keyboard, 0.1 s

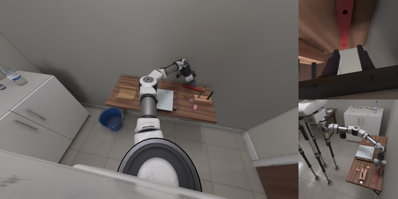R 375 564 600, 68 72 -12, 17 0 99, 40. Base. Camera 624, 0 79 61, 100 0 0

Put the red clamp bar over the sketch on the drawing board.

> f2
